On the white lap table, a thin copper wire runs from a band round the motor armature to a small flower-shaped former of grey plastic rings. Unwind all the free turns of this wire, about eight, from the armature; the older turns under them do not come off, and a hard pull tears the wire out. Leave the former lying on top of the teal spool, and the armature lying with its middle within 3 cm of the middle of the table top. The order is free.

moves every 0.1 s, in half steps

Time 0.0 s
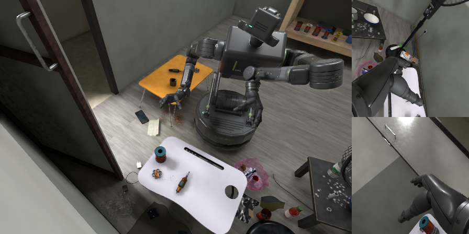C550 R496711447505493400406465498096t515488623i521606624m504606625r487607622l472604602e535685556 L583672393434541438425462554096t515512623i521394624m504394625r487393622l472396602e635605389

R501498501 L501498501
hold
Ri501500500r500489501l500498501
Ri502500500m501500500r500458494l502476507
Ri502500500m502500500r502437467l506446496
Rm502500500r503451448l507440468
Rl505463455
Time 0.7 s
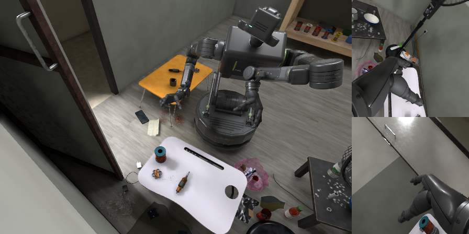C550 R496711447505493400406465498096t515488623i523605624m506606625r489542589l477548596e535685556 L583672393434542438425462554096t515512623i521394624m504394625r487393622l472396602e635605389

Rl501490466
Rl500500486
Rr500500498l500502495
R501498499r500501496l500501497
R504502493501498499500
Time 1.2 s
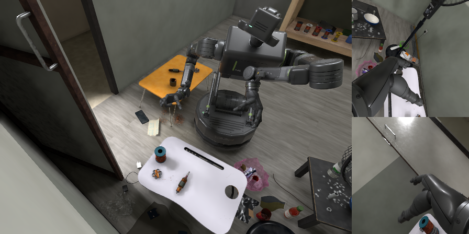C550 R496711447505493400406465498096t515488623i523606624m506606625r490540569l478539561e535685556 L583672393434542438425462554096t515512623i521394624m504394625r487393622l472396602e635605389

R510508482503494497500r500500498
R519516468506490494500r500500499e502522484
R527526453506486492500e506532478
R536534439509482489500e506540469
R543538426513478488500e501544463
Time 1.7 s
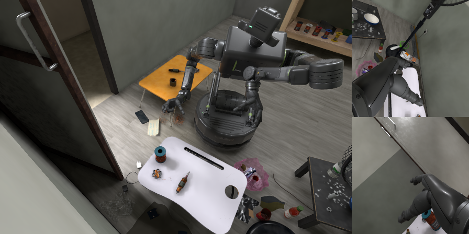C550 R501716438513497401405470489096t515488623i523606624m506606625r490540566l478539560e535690552 L583672393434541438425462554096t515512623i521394624m504394625r487393622l472396602e635604389

R550544414516476488500e500550456
R558548404517474486500e500556448
R566550393522470485500e499558438
R574550389524468485500e499558429
R579548383527468488500e498560419
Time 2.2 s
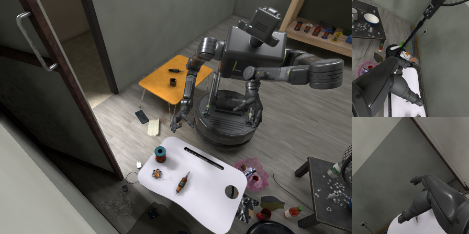C550 R516728415535508407408485464096t515488623i523606624m506606625r490540566l478539560e536703539 L583672393434542438425462554096t515512623i521394624m504394625r487393622l472396602e635604389

R582546378531468490500e497560409
R584544379536468494500
R582536378538470497500
R579530383540474501500e493544385
R572520387541478505500e493538380
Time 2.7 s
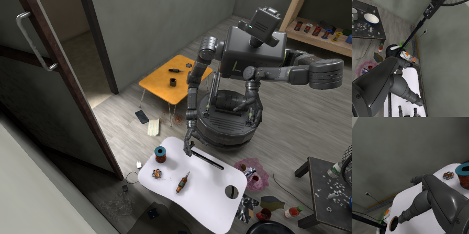C550 R536739387557529423419503441096t515488623i523606624m506606625r490540566l478539560e535716516 L583672393434542438425462554096t515512623i521394624m504394625r487393622l472396602e635605389

R561512393541484511500e488528374
R548504402541488514500e491520374
R531498413541498517500e492510378
R509498431542508518500e494502387
R483500450542524518500e500496401
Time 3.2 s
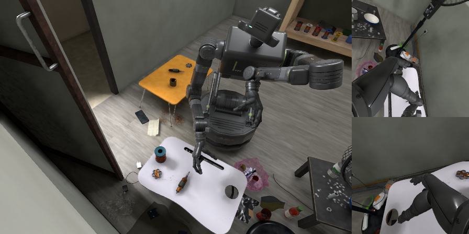C550 R546742365557558441422515439096t515488623i523606624m506606625r490540566l478539560e533720487 L583672393434542438425462554096t515512623i521394624m504394625r487393622l472396602e635605389

R460502469541538517500e505494415
R442500486538550517500e509492428
R432494498529558516500e512492437
R430486508524562516500e511490445
R435476515515562516500e511490451
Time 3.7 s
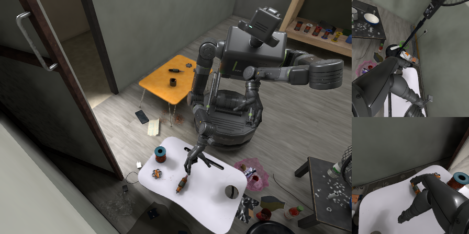C550 R531743362525579444403515479096t515488623i523606624m506606625r490540566l478539560e535718471 L583672393434542438425462554096t515512623i521394624m504394625r487393622l472396602e634605389

R440468518511560517500e510490455
R449464521507556516500e511490459
R456464523502550514500e509490463
R465464522500544511500e508490470
R473468521497536511500e506492475
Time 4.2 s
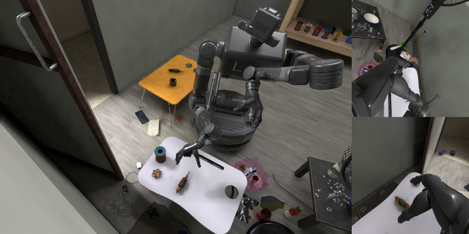C550 R518735366490582444403504523096t515488623i523606624m506606625r490540566l478539560e537716463 L583672393434541438425462554096t515512623i521394624m504394625r487393622l472396602e635604389

R481474515497528508500e506494480 L501498501
R488482511498518507500e503496486
R494488506500510503500
R498494504
hold
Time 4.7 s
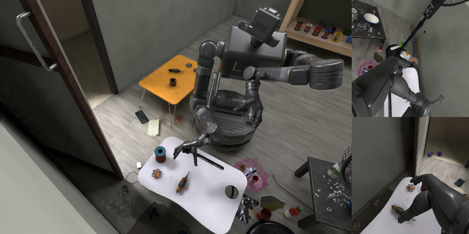C550 R515731368479581445407500537096t515488623i523606624m506606625r490540566l478539560e538715460 L583672393434542438425462554096t515512623i521394624m504394625r487393622l472396602e635604389

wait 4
R501496501
hold
hold
hold
R499510493504502496500t500504501i500493501m500496500
R495526483510502490500t500510501i500487501m500490500
R489544471516502482500t500511501i500486501m500488500
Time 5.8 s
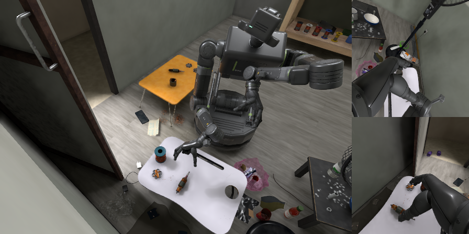C550 R514734367480583448407502537092t515493624i523598626m506602625r490540566l478539560e538715458 L583672393434541438425462554096t515512623i521394624m504394625r487393622l472396602e635604389

R488556464520502478500t500513500i501489500m500488500
R487568460523504472500t500512500i501489500m500488500
R487576460525504474500t500512500i500491500m500488500e496462432
R488582461523504475500t500506500i500496500m500495500e482456432
R487584469519504479500t500504500i500498500m500495500e478454436
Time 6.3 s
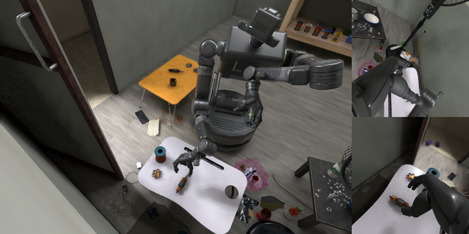C550 R512751359497593465410513541057t515511624i524582626m506583625r490540566l478539560e538708444 L583672393434542438425462554096t515512623i521394624m504394625r487393622l472396602e635604389

R491574481512502486500t500503500i500497500m500498500l501500499
R494558494t501514499i499492499m500492499r500500498l501500498
R501532501t500502500i500499500m500499500r500500499l501500500
Rt500498500i500502500r500500501l500500501
R501498501500500500500t499494500r500500501l500500501
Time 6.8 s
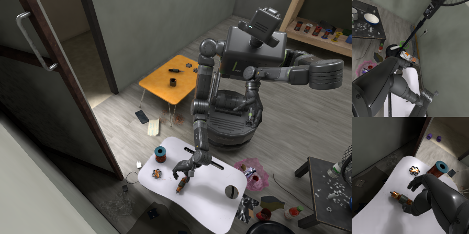C550 R511763356502595470411516543048t515516624i524579625m506580625r490540566l479539559e537703439 L583672393434542438425462554096t515512623i521394624m504394625r487393622l472396602e635604389

Ri500502500
hold
R497504497499496501500
R495520491496488501500
R490536487494480503500
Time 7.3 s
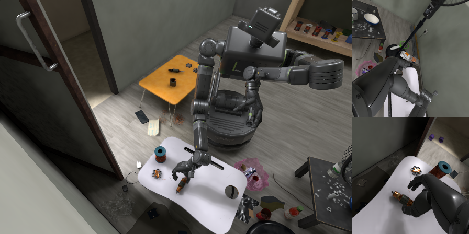C550 R511766355504595469409516539052t515513624i524580625m506580625r490540566l479539560e537703439 L583672393434541438425462554096t515512623i521394624m504394625r487393622l472396602e635604389

R489544486493476504500
R490546487494480503500
R493548490497488503500
R499544496
R501534501
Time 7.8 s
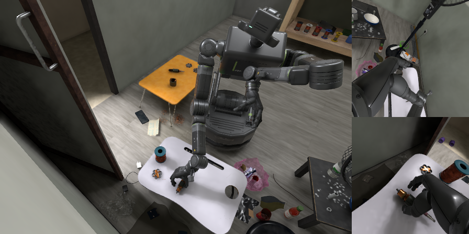C550 R509778352505594467405515528052t515513624i524580625m506580625r490540566l479539560e536701436 L583672393434542438425462554096t515512623i521394624m504394625r487393622l472396602e635604389

R505520509501508499500
R508508514503516497500e503480477
R512500516504522496500e502478476
R511498517506522497500e502478476
R508498514506518497500e505482479
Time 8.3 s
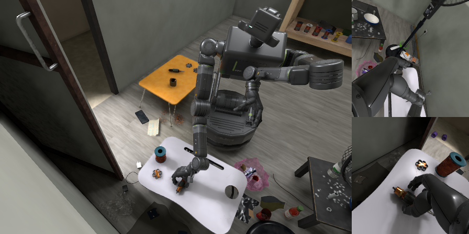C550 R511780355503595469410516541052t515513624i524580625m506580625r490540566l479539560e537698432 L583672393434542438425462554096t515512623i521394624m504394625r487393622l472396602e635604389

R507498510e505488487
Re503492494
hold
hold
Rt500503500i500497500m500498500
Rt500506500i500495500m500495500
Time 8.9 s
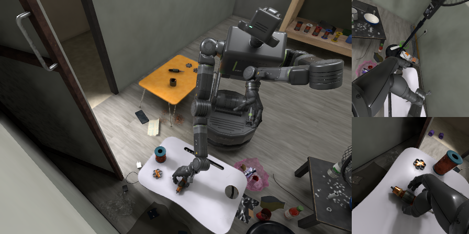C550 R511780356502595470411516543051t515514624i524580625m506580625r490540566l479539560e537696431 L583672393434541438425462554096t515512623i521394624m504394625r487393622l472396602e635604389

Ri500495500
Rt500504500i500495500m500495500
Rt500504500i500495500m500496500
Ri500495500m500496500
Rt500503500i500495500m500496500
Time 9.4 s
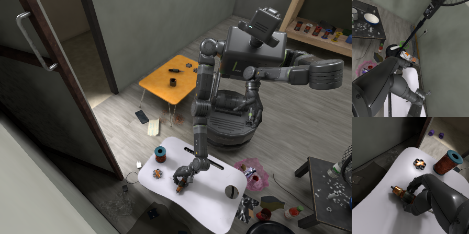C550 R511780356502595470411516543036t515520624i524571625m506572625r490540566l479539560e537697431 L583672393434542438425462554096t515512623i521394624m504394625r487393622l472396602e635604389

Rt500499500i500495500m500496500
Ri500497500m500496500
Ri500500499m500496500
Rm500496500
Ri500501500m500496500
